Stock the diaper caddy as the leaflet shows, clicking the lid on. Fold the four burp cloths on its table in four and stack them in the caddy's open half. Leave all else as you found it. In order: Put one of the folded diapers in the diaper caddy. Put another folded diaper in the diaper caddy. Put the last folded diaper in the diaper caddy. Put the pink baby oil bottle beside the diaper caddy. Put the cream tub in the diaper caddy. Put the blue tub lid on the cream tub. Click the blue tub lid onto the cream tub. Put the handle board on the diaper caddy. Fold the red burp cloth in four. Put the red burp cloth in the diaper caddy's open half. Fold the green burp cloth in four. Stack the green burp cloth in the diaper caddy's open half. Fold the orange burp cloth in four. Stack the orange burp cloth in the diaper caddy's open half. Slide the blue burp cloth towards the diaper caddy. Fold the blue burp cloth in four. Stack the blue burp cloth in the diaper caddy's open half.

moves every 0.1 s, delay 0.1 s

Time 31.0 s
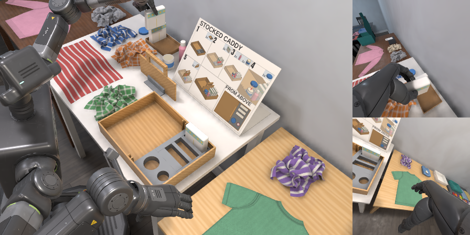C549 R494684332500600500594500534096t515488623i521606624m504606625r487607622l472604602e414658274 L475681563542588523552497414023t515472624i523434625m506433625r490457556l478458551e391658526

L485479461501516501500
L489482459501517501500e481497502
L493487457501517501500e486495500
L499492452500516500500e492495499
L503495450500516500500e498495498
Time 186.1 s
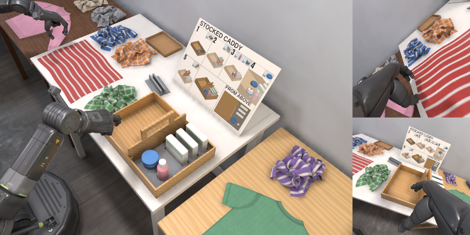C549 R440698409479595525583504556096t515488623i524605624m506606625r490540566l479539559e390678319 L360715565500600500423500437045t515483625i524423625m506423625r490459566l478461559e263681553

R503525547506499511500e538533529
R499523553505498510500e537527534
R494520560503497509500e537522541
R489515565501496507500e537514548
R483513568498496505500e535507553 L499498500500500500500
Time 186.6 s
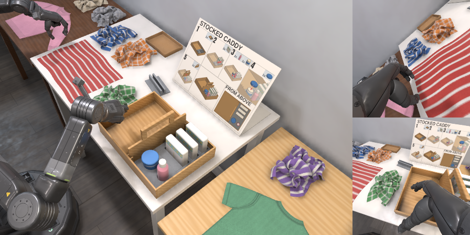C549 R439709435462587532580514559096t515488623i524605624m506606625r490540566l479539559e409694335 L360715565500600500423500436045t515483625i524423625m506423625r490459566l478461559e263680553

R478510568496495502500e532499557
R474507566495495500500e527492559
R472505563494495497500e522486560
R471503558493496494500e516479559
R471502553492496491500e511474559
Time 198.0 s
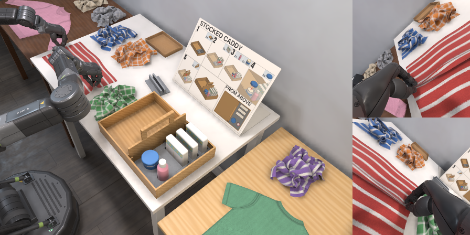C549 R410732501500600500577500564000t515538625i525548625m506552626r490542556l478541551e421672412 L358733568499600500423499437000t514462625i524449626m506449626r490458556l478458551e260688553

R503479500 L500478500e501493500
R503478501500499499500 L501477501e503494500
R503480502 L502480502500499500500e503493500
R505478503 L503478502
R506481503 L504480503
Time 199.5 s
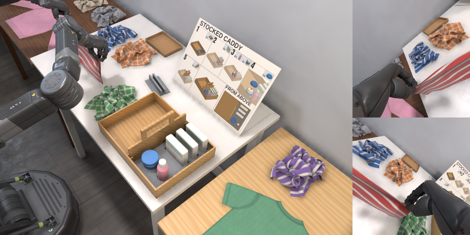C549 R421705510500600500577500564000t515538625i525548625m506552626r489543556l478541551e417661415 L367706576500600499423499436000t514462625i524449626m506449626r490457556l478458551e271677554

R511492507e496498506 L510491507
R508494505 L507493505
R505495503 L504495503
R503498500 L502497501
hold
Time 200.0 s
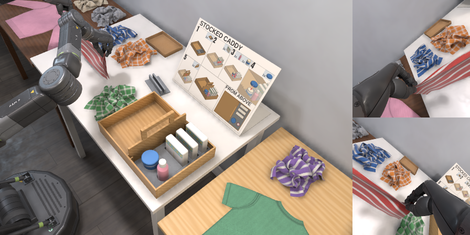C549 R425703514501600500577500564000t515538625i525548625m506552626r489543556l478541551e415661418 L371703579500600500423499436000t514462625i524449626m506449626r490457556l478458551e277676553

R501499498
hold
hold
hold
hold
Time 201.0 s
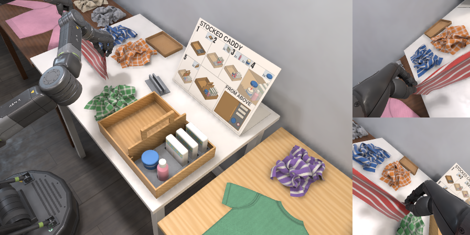C549 R426703514501600500577500564000t515538625i525548625m506552626r489543556l478541551e415661418 L372703579500600500423500436000t514462625i524449626m506449626r490457556l478458551e277676553

hold
hold
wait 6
L499499499
R500501498 L499500499
R500504498 L499503498
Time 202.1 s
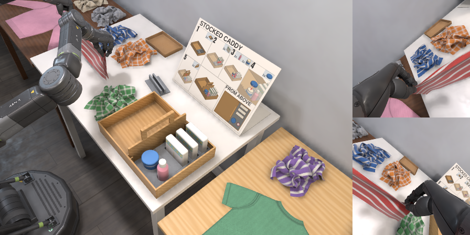C549 R426703514501600500577500564000t515538625i525548625m506552626r489543556l478541551e415661418 L372703579500600500423500436000t514462625i524449626m506449626r490457556l478458551e277676553

R499508497 L498507498
R499511497500501501500 L498510498501501500500
R498513496501501500500 L497513497501501499500e493504501
R496515495 L495515495
R494515493502500498500 L493515493502500498500
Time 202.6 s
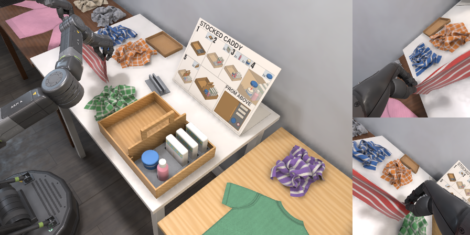C549 R425708513501600501577499563000t515538625i525548625m506552626r489543556l478541551e416663418 L371708579501600500423501436000t514462625i524449626m506449626r490457556l478458551e275677554

R492514491502500497500 L491514492503500497500
R490513490503500496500e504501490 L489513491503500496500
R488513489504500496500 L488512490503500495500
R488511488504500495500 L487512489504500495500
R488512488504500495500 L487513489505500495500
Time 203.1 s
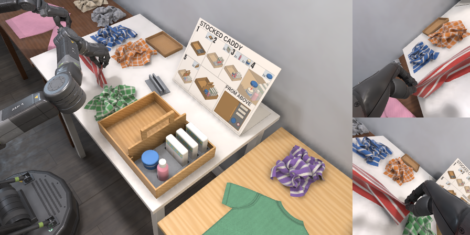C549 R420715510506600506577491563000t515538625i525548625m506552626r489543556l478541551e418664414 L366715575507600505423509437000t514462625i524449626m506449626r490457556l478458551e267681554

R488512489504500495500 L488512489504500495500
R488512489504500495500 L487512489504500495500
R488512488504500495500 L487511489504500495500
R488511488504500495500 L487512489504500495500
R488511488504500495500e501501498 L487512489504500495500
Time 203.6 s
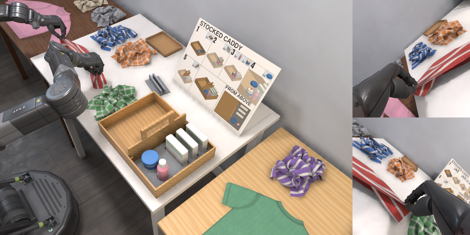C549 R414722505516598513576480562000t515538625i525548625m506552626r489543556l478541551e420666411 L361722570516598513425520438000t514462625i524449626m506449626r490457556l478458551e256686552

R488511488504500495500 L487512489505500495500
R487511488505500495500 L486511488505500494500
R487511488505500494500 L486510488505500494500
R487510488505500494500 L486510488505500494500
R487510488504500494500 L486510488505500494500
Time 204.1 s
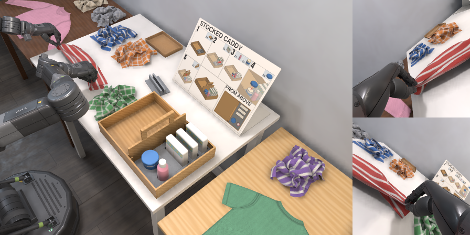C549 R408728500525595521573467560000t515538625i525548625m506552626r489543556l478541551e421669410 L354728565525594521427533440000t514462625i524449626m506449626r490457556l478458551e246690550

R487510487504500495500 L486510488504500495500
R487509487503500495500 L486509488504500496500
R488507488503500496500e498503507 L487508489503500497500
R490506490 L489506490502500497500
R493504493501500499500 L492504493
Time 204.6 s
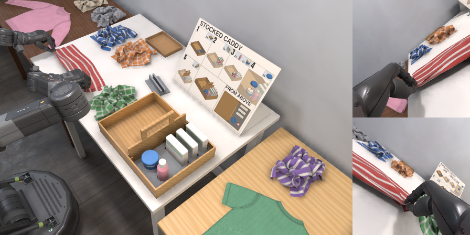C549 R403732495532591527570458558000t515538625i525548625m506552626r489543556l478541551e421672413 L349732560532591527430542442000t514462625i524449626m506449626r490457556l478458551e238692546

R495503494500500499500 L494502495501500499500
hold
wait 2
Rt505540479i492482491 Lm498518489
Rt503529486i495489495m499488492r500499502l500500501 Lt504469486i496512495m499511493r500501502l500500501
Rt501508496i499506501m500502497r501497506l501499503 Lt502491496i499496500m500497498r500502505l501503503
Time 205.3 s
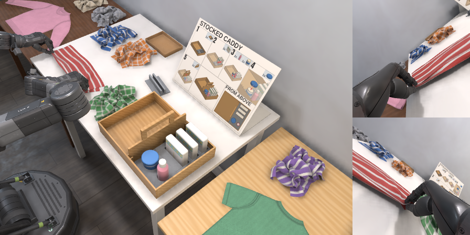C549 R400733493533590528570457557000t515539625i525549625m506552626r489543556l478541551e421673414 L346734558534590528431544443000t514462625i524449626m506449626r490457556l478458551e235693544

Rt500492499i500514500m499512499r500498508l500499505 Lt501507499i500488500m500487500r500504507l501502507
Rt499488500i499516500m499513500r500499507l500499504 Lt501511499i500487500m501486500r500502507
Rt499485500i499514498m499512500r500500504 Lt500514500i500485499m500487500l500500504
Rt500493501i499506500m500504500r500500502l500500502 Lt500507500i500494499m500495500r500499503l500500502
Rt500499500r500500502 Lt500501500i500499499m500500501r500500502
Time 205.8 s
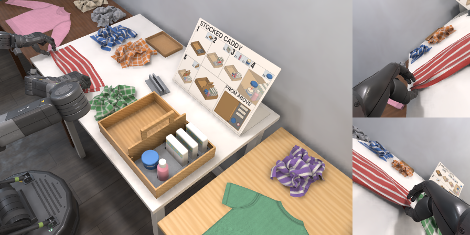C549 R400734493533590527570457557024t515528624i524566625m506566625r490541565l478540556e421673414 L346734559534590528431544443024t515472624i523433626m506433625r490460564l479461558e235693544

Li500502500m500502500l500500501
Ri500499500l501500501
Ri500499500
hold
Rl500499501
hold
R499497498 L499497498
R497495497l501500501 L497494496
R495491495 L495490494
R493487493 L493485492
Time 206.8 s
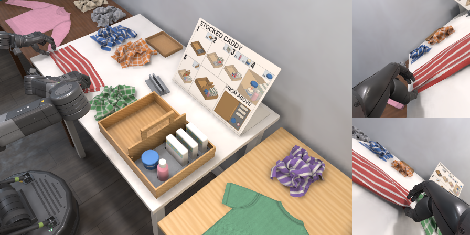C549 R400733493533590527570457557022t515528624i524565625m506566625r490541566l478539559e421672414 L346733558534590528431544443022t515472624i523434625m506435625r490460566l478461559e234693544

R493483493500500501500 L493482493499500501500
R494481496498500502500 L493480494498500503500
R495479499497500504500e497483495 L495479495497500504500
R496478500496500505500 L495478497496500505500
R497478501496500505500 L495479498496500505500
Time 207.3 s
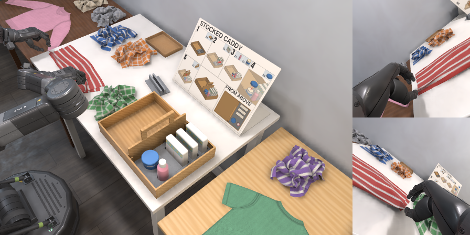C549 R397725491531592525571460558022t515528624i524565625m506566625r490541566l479539560e420667412 L343725555531592526429540442022t515472624i523434625m506435625r490460566l478461559e232691543

R497479501496500505500 L495479497496500505500
R497482501497500504500 L496481497497500504500
R498486500498500503500 L497485497498500503500
R499490499 L498490498498500502500
R500495498499500501500
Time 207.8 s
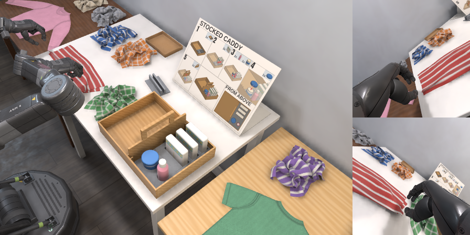C549 R395716492524595520573469560022t515528624i524565625m506566625r490541566l479539560e419662410 L340716555524595520427532440022t515472624i523434625m506435625r490460566l478461559e233689543

hold
R500499499
hold
Rt500497500i500503500m500503500 Lt500504500i500497500m500496500
R500499500500498500500t500491500i500509500m500509500 L500498499t500509500i500491500m500491500
R499499503500496500500t500489500i500511500m500511500 L500497500500500501500t500511500i500489500m500489500
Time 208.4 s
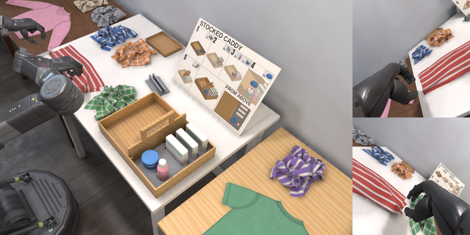C549 R395715492523596519574470561023t515528624i524566625m506566625r490541566l479539560e419661409 L340715554523595519426530439023t515472624i523434625m506434625r490460566l478461559e233689543

R499499506499492500500m500508500 L500496500500500502500
R498499509498489500500 L500495501499500502500
R498499512497485500500e501500495 L500494502498500502500
R497499515497483500500 L500494502498500502500
R496498516496482501500 L501493502498500503500
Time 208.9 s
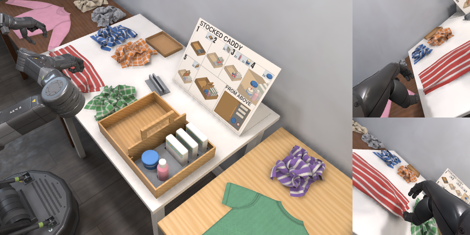C549 R394715495520596519566472570045t515517624i524577625m506577625r490541566l479539560e419662408 L340714555521596517426527439045t515483624i523423625m506423625r490460566l478461559e234688544

R496498516496482501500 L501493502498500503500
R497499516497481501500 L500493502498500503500
R497499516497481500500 L500493502498500503500e504494503
R496499516496482500500 L500493503498500503500
R496498516496482500500 L500493503498500502500
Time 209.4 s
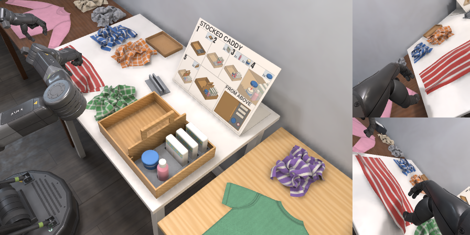C549 R392715505513598517537479591045t515517624i524577625m506577625r490541566l479539560e420664407 L340711557516598513424520438045t515483624i523423625m506423625r490460566l478461559e237687546

R496499516497481501500 L500494502498500503500
R496498516497481501500e498501508 L501494502498500503500
R497499516497482501500 L501494502498500503500
R497498516497482500500 L500493502498500502500
R496499516497482500500 L500493502498500502500
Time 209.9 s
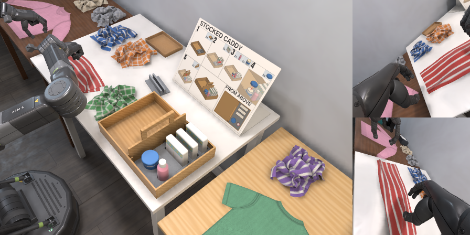C549 R390715514507599514506486599045t515517624i524577625m506577625r490541566l479539560e419665411 L340708559511599509423514437045t515483624i523423625m506423625r490460566l478461559e240685547

R496498516496481500500 L500493502498500503500
R497499516496481500500 L501493503498500503500
R497499516497481500500 L501494502498500503500
R496499516497482500500 L500494502498500503500
R496498516497482500500 L500493502498500503500
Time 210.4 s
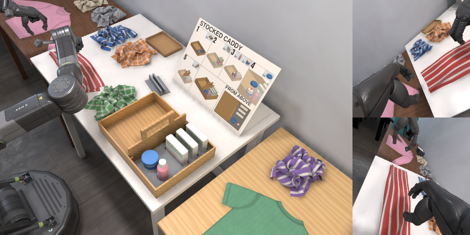C549 R388715522503600508474493596045t515517624i524577625m506577625r490541566l479539560e418672420 L340706560506600505423508437045t515483624i523423625m506423625r490460566l478461559e243684548

R496498516496481500500 L500493502498500503500
R496499516496481500500 L500493502498500503500
R496499514497484500500 L500494502
R497499511498487500500 L500495502499500502500
R498499507499490500500 L500496500
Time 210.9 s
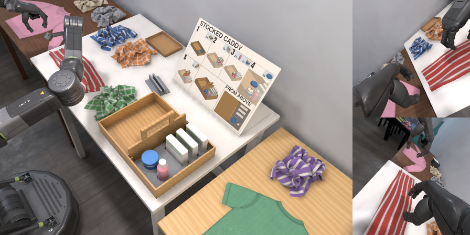C549 R386715531500600502445499584045t515517624i524577625m506577625r490541566l479539560e410678435 L340703562501600502423502437045t515483624i523423625m506423625r490460566l478461559e246682549

R498499504499493500500 L501496499
R499499501
R499499500500499500500
hold
hold
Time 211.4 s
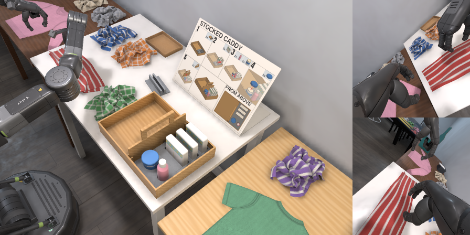C549 R385715534500600500436500577045t515517624i524577625m506577625r490541566l479539560e406679440 L340702563500600501423501437045t515483624i523423625m506423625r490460566l478461559e247682549

hold
R500501498
R500504498
R500509498e501502499
R499514498
R498518498
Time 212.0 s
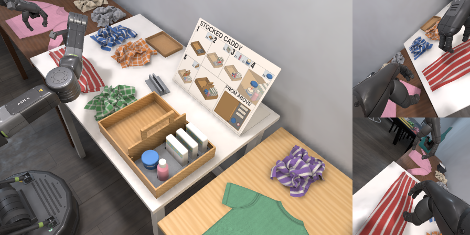C549 R385717534500600500436500577045t515517624i524577625m506577625r490541566l479539560e407680440 L340702563500600501423501437045t515483624i523423625m506423625r490460566l478461559e247682549

R498521497
R498522497
R498521497
R498519497
R498516498
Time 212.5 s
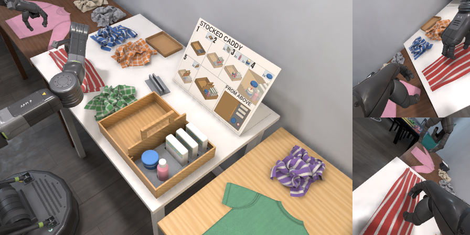C549 R384728533500600500436500577045t515517624i524577625m506577625r490541566l479539560e408686439 L340702563500600501423501437045t515483624i523423625m506423625r490460566l478461559e247682549

R499511498
R499507498
hold
hold
R500499499
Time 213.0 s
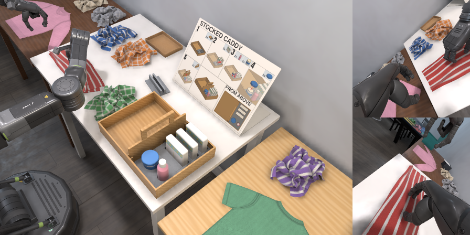C549 R384734533500600500436500577045t515517624i524577625m506577625r490541566l479539560e409689438 L340702563500600501423501437045t515483624i523423625m506423625r490460566l478461559e247682549

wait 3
R499500498
R499501498
R500502499
R500503499
R499504499e499499502
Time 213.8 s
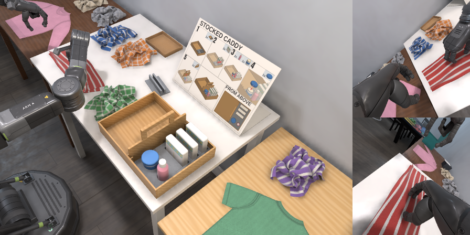C549 R384735533500600500436500577045t515517624i524577625m506577625r490541566l479539560e409690438 L340702563500600501423501437045t515483624i523423625m506423625r490460566l478461559e247682549

R499503499
R500502499
hold
R500501498
hold
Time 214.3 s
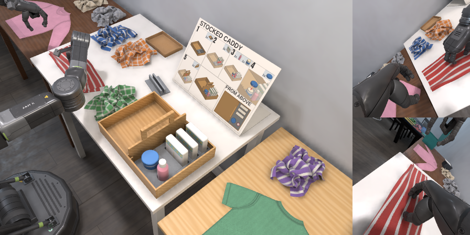C549 R384736533500600500436500577045t515517624i524577625m506577625r490541566l479539560e409690439 L340702563500600501423501437045t515483624i523423625m506423625r490460566l478461559e247682549

hold
Rt500504500i500497500m500497500 L500499499
Rt500506500i500495500m500495500
Ri500495500
Rt500505500i500495500m500495500
Rt500504500i500495500m500495500
Rt500504500i500495500m500495500
